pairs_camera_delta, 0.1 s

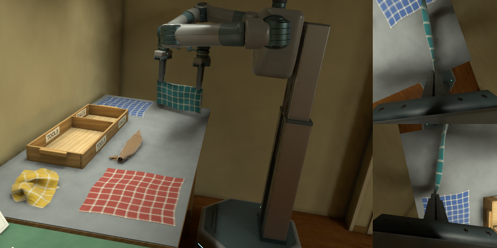R -140 -248 1946, -10 94 33, -41 27 -87, 2. L 66 -196 1864, -10 94 33, 41 -26 87, 2. Base. Camera 604, 10 -94 -34

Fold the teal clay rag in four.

R: position x=-7 y=+6 z=-17 rotation rx=+1.2 ry=-11.7 rz=-4.3 grip=-2 | L: position x=+9 y=-9 z=+27 rotation rx=+1.8 ry=-11.7 rz=-4.1 grip=-2 | base forward=+0 left=+0 turn_left=+0.0
